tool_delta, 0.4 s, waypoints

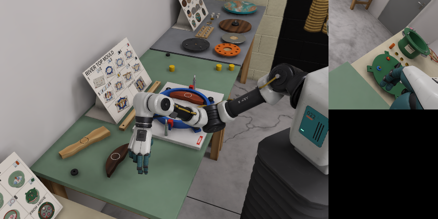R -72 821 738, 0 100 -1, -17 0 -99, 65, tips 15 7 124, 23 86 125, 6 87 125, -10 41 66, -22 39 60. Base. Camera 970, 0 61 79, 100 1 0

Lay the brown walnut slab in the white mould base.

R451463500500499569499t500500500i500500500m500500500r500500500l500500500 B500501501
